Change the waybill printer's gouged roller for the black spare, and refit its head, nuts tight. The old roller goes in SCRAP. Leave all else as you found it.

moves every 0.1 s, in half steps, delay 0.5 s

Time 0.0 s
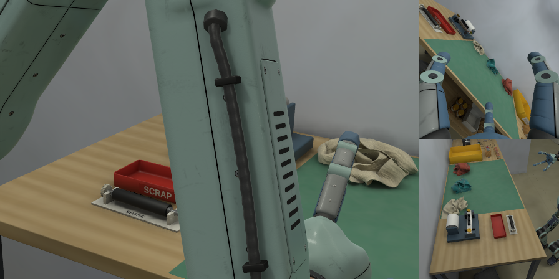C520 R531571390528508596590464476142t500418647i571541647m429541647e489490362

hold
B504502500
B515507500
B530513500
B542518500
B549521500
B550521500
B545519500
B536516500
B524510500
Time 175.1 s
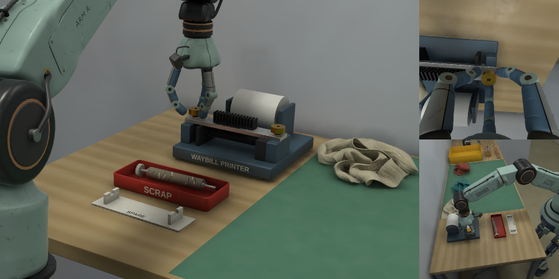C520 R497604589500600500435500576034t500475647i522512646m478513647e467519511

R500500500500390502500
R500500500500390502500
R500500500500398502500
R500500500500436500500
R500500500500478500500
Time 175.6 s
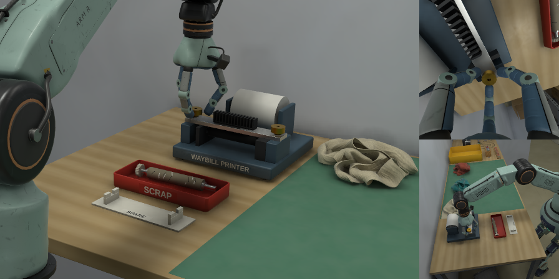C520 R497604589500600500401500483034t500475647i522512646m478513647e468519511

hold
hold
R500500500500502500500t500506500i496498500m504497500
R500498498
R500498498500504500500t500506500i496498500m504497500
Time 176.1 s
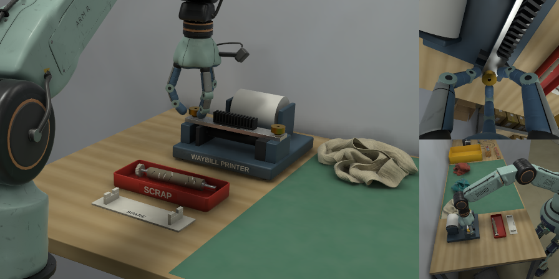C520 R497604589500600500444500417034t500475647i522512646m478513647e467519511

R500500500t500501499i496498500m505497500
R500500500500504500500t500501499i496498500m505498500
R500500500500512500500t500502499i499500500m501500500
R500500500500550500500t500507498i495497498m505497497
R500502500500588498500t500511496i490495495m510494494
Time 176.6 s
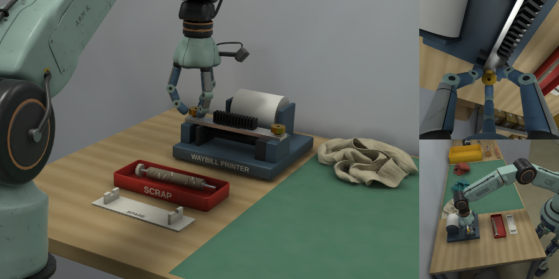C520 R497604589500600500444500417027t500479647i519511646m481511647e467518511

R500500500500606498500
R500500498500608498500t500510496i489495495m510493495
R500500498500610498500t500511495i488494494m511492494
R500500498500610498500t500512495i487493493m512491493
R500500500500612498500
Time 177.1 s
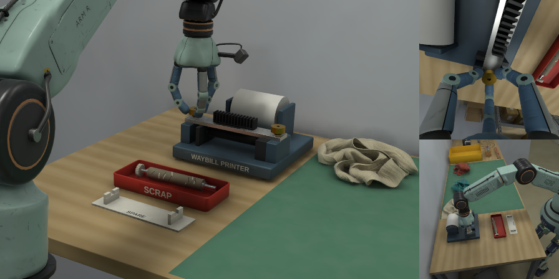C520 R497604589500600500423500436023t500480647i517509647m484510647e468518511

R500500500500612498500
R500500500500608498500
R500500500501608498500
R500500500501612498500
R500500500500610498500
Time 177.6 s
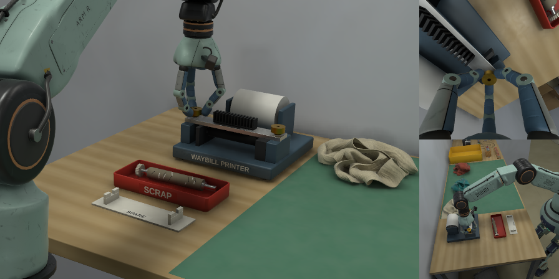C520 R497604589500600500410500543022t500481647i516509646m484509646e468519511

R500500500500610498500
R500500500500610498500
R500500500500608498500
R500500500501608498500
R500500500501612498500
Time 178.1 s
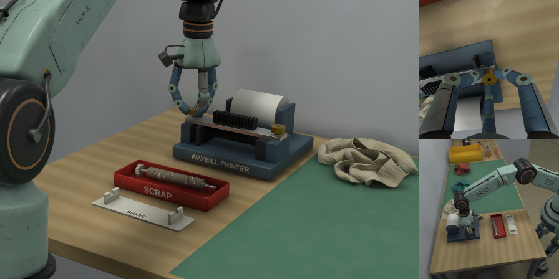C520 R497604589500600500490500600022t500481647i516509646m484509646e468519511

R500500500500610498500
R500500500500610498500
R500500500501612498500
R500500500501610498500
R500500500500610498500
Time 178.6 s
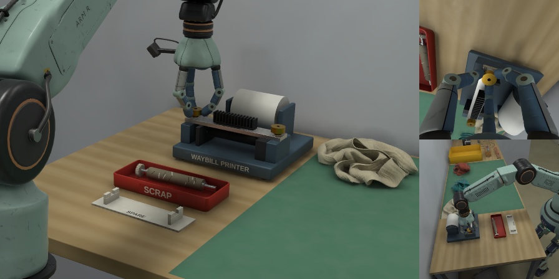C520 R497604589500600500581500559022t500481647i516509646m484509646e468518511

R500500500500610498500
R500500500500608498500
R500500500500612498500
R500500500500610498500
R500500500500610498500
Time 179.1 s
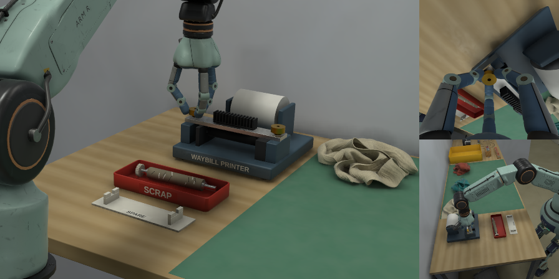C520 R497604589500600500591500460022t500481647i516509646m484509646e468519511

R500500500500602498500
R500500500500564498500
hold
Rt500510496i489495495m510492495
R500500498500500500500t500508497i491496496m508493496
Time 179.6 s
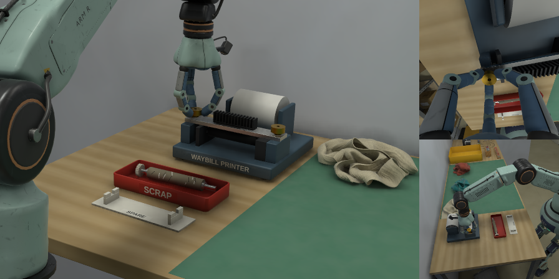C520 R497604589499600500522500402022t500481647i516509646m484509646e468519511

hold
hold
R500500500t500507497i493496496m507495496
R500500500498490500500t500502499i498499499m502498499
R500500500498452500500t500499500i501500500m499501500
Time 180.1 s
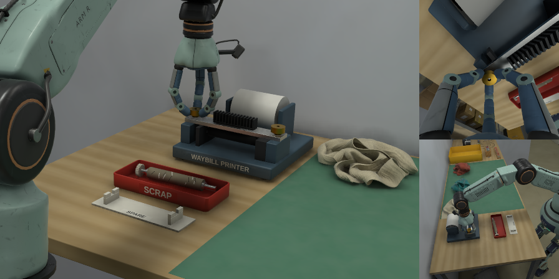C520 R497604589500600500484500401022t500481647i516509646m484509646e468519511

R500500500500412502500t500497500i503501500m497502500
R500500500500394502500t500495500i505502500m496503500
R500500500500388502500t500495500i505502500m496504500
R500500500500388502500
R500500500500390502500m499502500
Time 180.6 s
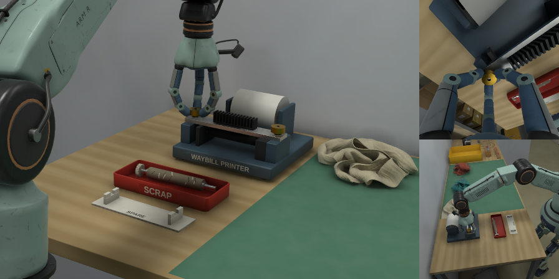C520 R497604589500600500492500400023t500480647i517510646m483508647e468519511

R500500500500390502500i500500501
R500500500499390502500
R500500500499392502500i499500500
R500500500500390502500
R500500500500390502500
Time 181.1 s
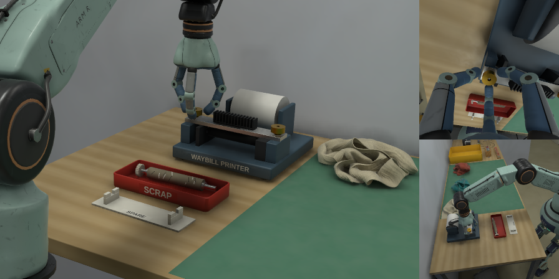C520 R497604589500600500586500448036t500474647i522513646m478513647e467518511

R500500500499390502500
R500502500499390502500
R500500500500390502500
R500500500500390502500
R500500500499390502500
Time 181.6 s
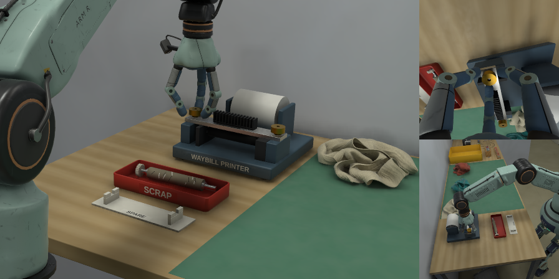C520 R497604589500600500592500538035t500474647i522513647m478512647e467518511

R500500500499388502500
R500500500500390502500
R500500500500390502500
R500500500499390502500
R500500500499388502500
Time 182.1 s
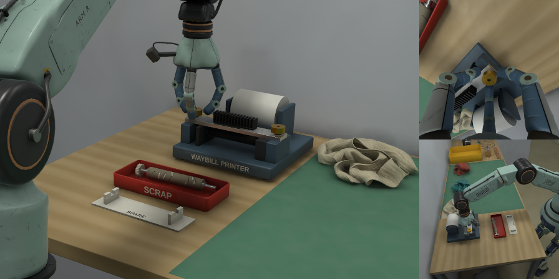C520 R497604589500600500513500599035t500474647i521513647m478513647e467518511

R500500500500388502500
R500500500500392502500
R500500500500392502500
R500500500500390502500
R500500500500390502500
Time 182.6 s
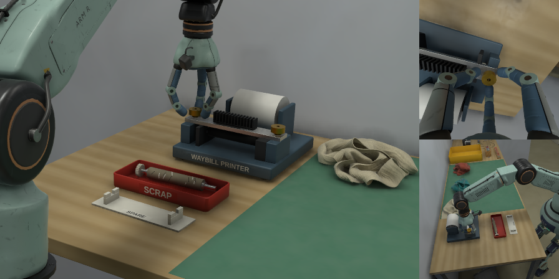C520 R497604589500600500421500561035t500474647i521513647m478513647e468519511

R500500500499390502500
R500500500499396502500
R500500500500436500500
R500500500502478500500
hold
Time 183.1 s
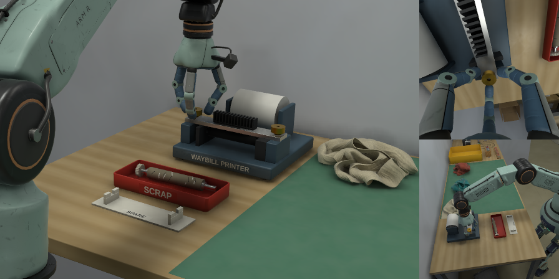C520 R497604589500600500407500463035t500474647i521513647m478513647e468518511

hold
R500500500500502500500t500506500i496497500m504497500
R500498500500504500500
R500498500500504500500t500506500i496497500m504497500
R500500500500504500500t500506500i496498500m505498500
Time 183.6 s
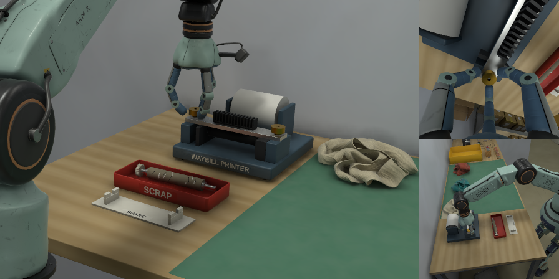C520 R497604589500600500445500416035t500474647i521513647m478513647e468518511

R500500500500504500500t500501499i495498500m505498500
R500500500500512500500t500504498i497498498m503498498
R500502500500550500500t500508496i492495495m508495495
R500502500500588498500t500512495i487493493m512492493
R500500500500606498500t500512495i486493493m513491493
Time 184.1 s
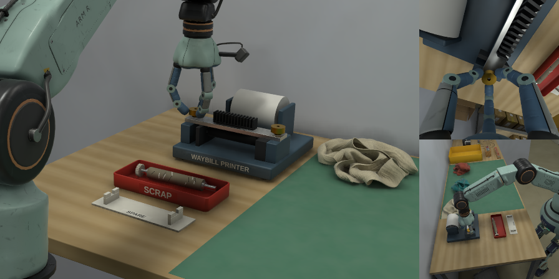C520 R497604589500600500443500418025t500480647i518510647m482510647e468518511

R500500500500610498500
R500500500500612498500
R500500500500612498500
R500500500500612498500
R500500500500610498500
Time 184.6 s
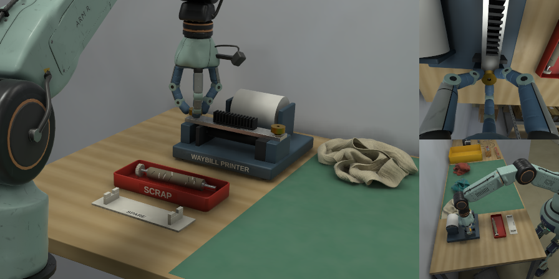C520 R497604589500600500408500461022t500481647i517509646m484510646e468518511

R500500500500608498500
R500500500500608498500
R500500500501610498500
R500500500501610498500
R500500500500608498500
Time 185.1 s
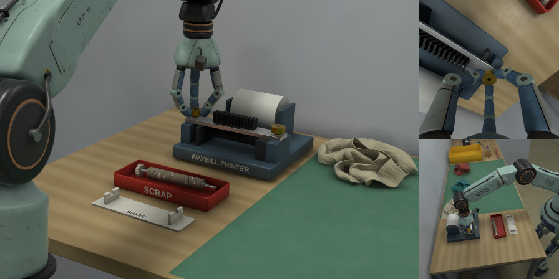C520 R497604589500600500421500561022t500482647i516509646m484510646e468519511

R500500500500610498500
R500500500500610498500m511490493
R500500500500612498500
R500500500501610498500
R500500500501608498500
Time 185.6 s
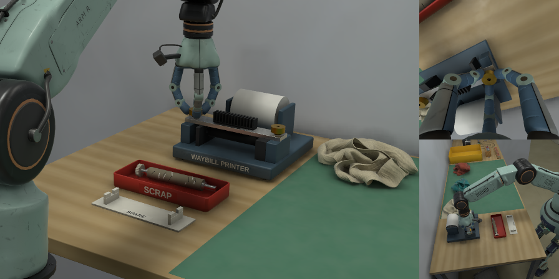C520 R497604589500600500511500599022t500481647i517509646m484510646e468519511

R500500500500610498500
R500500500500612498500
R500500500500608498500
R500500500500610498500
R500500500500612498500
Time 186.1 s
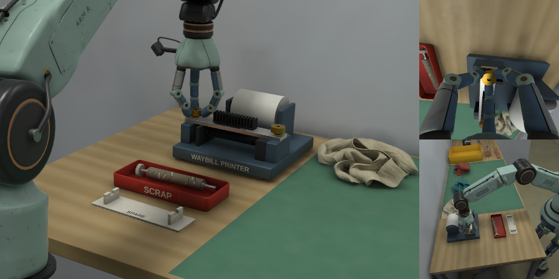C520 R497604589500600500587500550022t500481647i516509646m483509646e468519511

R500500500501610498500
R500500500501610496500
R500500500500610498500
R500500500500610498500
R500500500500602498500
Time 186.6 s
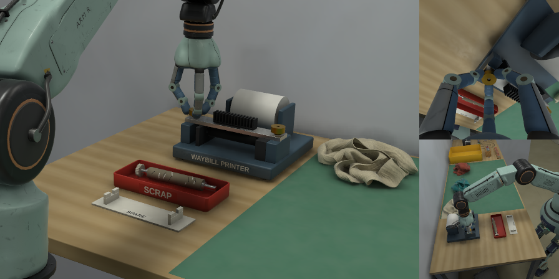C520 R497605589499600500581500442022t500481647i516509646m483509646e468519511

R500500500500562498500
R500500500500524500500
R500500500500504500500
hold
Rt500509496i491494495m510493495
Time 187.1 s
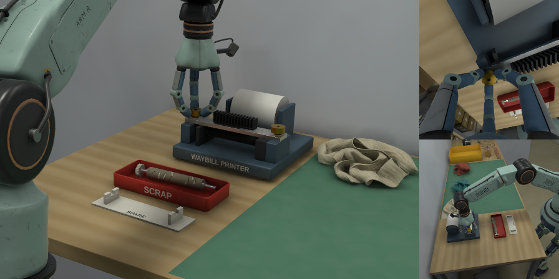C520 R497605589500600500493500400022t500482647i516510646m483509646e468519511

R500500500500498500500t500503499i497498499m503498499
R500500500500490500500t500499500i501501500m499501500
R500500500498454500500t500497500i503501500m497501500
R500500500499416502500t500495500i504502500m496502500
R500500500500398502500t500494500i505502500m496503500
R500500500500394502500t500496500m498502500
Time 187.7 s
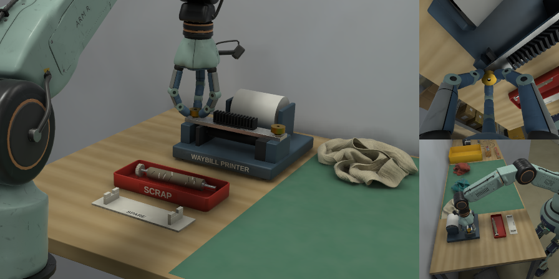C520 R497605589500600500483500401022t500481647i516510646m483509646e468518511

R500500500500396502500
R500500500500394502500
R500500500499392502500
R500500500499394502500
R500500500500396502500
